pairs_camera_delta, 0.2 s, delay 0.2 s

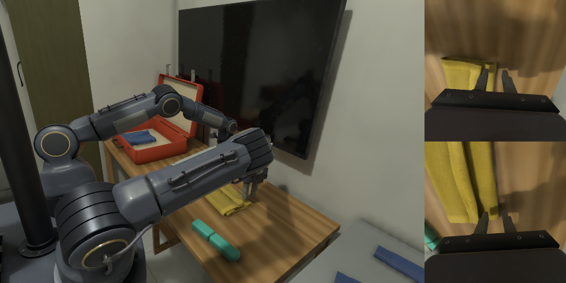R 145 210 917, -10 93 35, 85 -10 52, 30. L 40 135 1078, -11 93 35, 85 -10 52, 30. Base. Camera 581, 6 -92 -39

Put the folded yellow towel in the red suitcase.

R: position x=+6 y=-23 z=-8 rotation rx=+1.6 ry=+1.2 rz=-2.4 grip=+10 | L: position x=+5 y=-24 z=-7 rotation rx=+2.2 ry=+1.3 rz=-2.7 grip=+10 | base forward=+0 left=+0 turn_left=+0.0
